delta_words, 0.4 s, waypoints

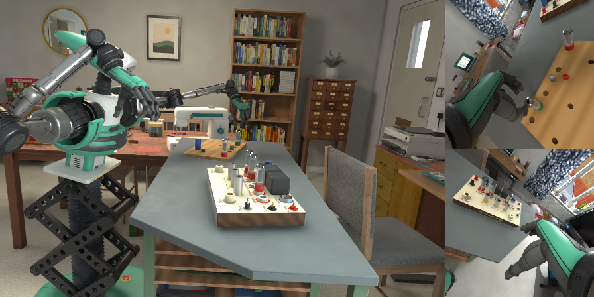R -241 147 936, 1 100 0, 99 -1 -15, 96, tips 15 -12 123, 21 106 124, 4 106 125, -13 107 122, -28 104 102. L 103 295 1774, 0 100 -2, -66 1 75, 35, tips 14 -22 124, 24 -71 125, 6 -72 125, -10 -40 66, -21 -40 60. Base. Camera 433, 1 24 97, 100 -5 0

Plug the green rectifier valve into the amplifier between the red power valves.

R right 0 L down 30 away 2 tipaway 0 close 1t501499501i500501500m500502500r500500500l499500500 B500500500
